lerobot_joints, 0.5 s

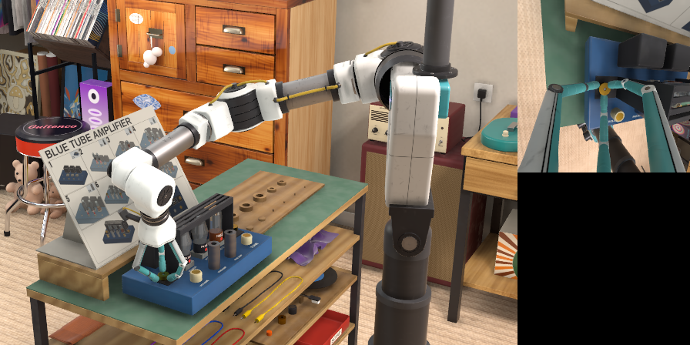R joints 75 3 -92 64 -117 101 19, 547 10 74, 6 -42 -91, -74 -62 24, 20, tips 0 -16 199, 14 8 199, -15 9 200. Torso joints 489. Base. Camera 117 1662 992, 12 -92 -37, -99 -13 1
{"j1.pos": 75.3, "j2.pos": 3.0, "j3.pos": -92.2, "j4.pos": 63.8, "j5.pos": -116.7, "j6.pos": 101.3, "j7.pos": 19.3, "grip.pos": 12, "thumb_x.pos": 0.0, "thumb_y.pos": -16.3, "thumb_z.pos": 199.2, "index_x.pos": 13.6, "index_y.pos": 7.9, "index_z.pos": 199.1, "middle_x.pos": -15.0, "middle_y.pos": 9.1, "middle_z.pos": 199.6, "t1.pos": 488.7, "forward.pos": 0.0, "left.pos": 0.0, "turn_left.pos": 0.0}

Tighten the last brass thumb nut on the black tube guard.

{"j1.pos": 72.7, "j2.pos": -1.9, "j3.pos": -83.9, "j4.pos": 41.7, "j5.pos": -111.7, "j6.pos": 105.9, "j7.pos": 49.1, "grip.pos": 2, "thumb_x.pos": 0.0, "thumb_y.pos": -6.3, "thumb_z.pos": 195.9, "index_x.pos": 1.5, "index_y.pos": 3.0, "index_z.pos": 195.1, "middle_x.pos": -2.0, "middle_y.pos": 0.2, "middle_z.pos": 194.6, "t1.pos": 488.6, "forward.pos": 0.0, "left.pos": 0.1, "turn_left.pos": 0.0}
